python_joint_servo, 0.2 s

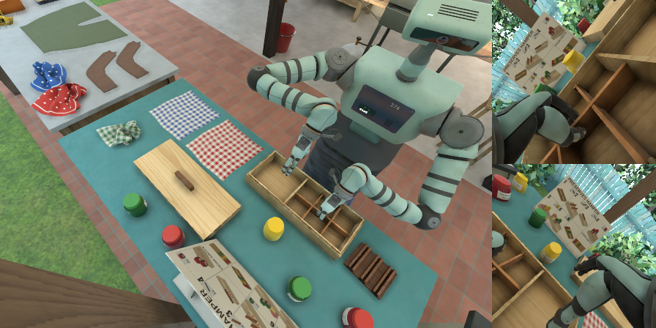R joints 78 54 -57 130 93 -121 127, 456 -105 979, 0 0 -100, 100 0 0, 81, tips 13 -10 103, 18 89 104, 3 90 105. L joints 43 29 -50 119 48 -119 103, 459 70 824, 7 5 -100, -100 4 -7, 5, tips 13 -28 104, 18 -46 105, 2 -46 105. Torso joints 218. Base. Camera 934 40 1646, -44 -33 -83, -68 73 7
right.servo_j([1.357, 0.937, -0.991, 2.263, 1.632, -2.112, 2.209])
right.gripper.move(0.081)
right.move_thumb(0.013, -0.010, 0.103)
right.move_index(0.018, 0.089, 0.104)
right.move_middle(0.003, 0.090, 0.105)
left.servo_j([0.751, 0.511, -0.878, 2.073, 0.835, -2.071, 1.791])
left.gripper.move(0.005)
left.move_thumb(0.013, -0.028, 0.104)
left.move_index(0.018, -0.046, 0.105)
left.move_middle(0.002, -0.046, 0.105)
torso.move(0.218)
base.move(0.000, 0.000, 0.000)

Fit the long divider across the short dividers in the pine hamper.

left.gripper.move(0.026)
left.move_thumb(0.013, -0.018, 0.104)
left.move_index(0.018, -0.058, 0.105)
left.move_middle(0.002, -0.058, 0.105)
